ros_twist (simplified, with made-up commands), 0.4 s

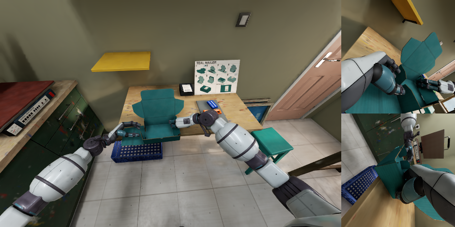R 668 -100 846, 62 14 -77, -11 99 9, 23, tips 23 57 151, 29 104 155, 5 97 154. L 621 187 857, 2 -97 -24, -100 -2 0, 48, tips 20 -24 157, 31 -97 157, 5 -87 157. Base. Head -4 47. Camera 169 -6 1488, 68 -5 -73, -7 -100 0

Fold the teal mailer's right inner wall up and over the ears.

right_twist: {linear: {x: 0.000, y: 0.000, z: 0.000}, angular: {x: 0.00, y: 0.00, z: 0.00}}
right_gripper: {position: 0.008}
right_thumb: {thumb_x: 0.000, thumb_y: 0.000, thumb_z: 0.000}
right_index: {index_x: 0.000, index_y: 0.000, index_z: 0.000}
right_middle: {middle_x: 0.000, middle_y: 0.000, middle_z: 0.000}
left_twist: {linear: {x: 0.000, y: 0.000, z: 0.000}, angular: {x: 0.00, y: 0.00, z: 0.00}}
left_gripper: {position: 0.119}
left_thumb: {thumb_x: 0.006, thumb_y: 0.096, thumb_z: -0.054}
left_index: {index_x: -0.003, index_y: -0.055, index_z: -0.033}
left_middle: {middle_x: 0.004, middle_y: -0.093, middle_z: -0.045}
cmd_vel: {linear: {x: 0.000, y: 0.000}, angular: {z: 0.000}}
head: {pan: 0.00, tilt: 0.00}
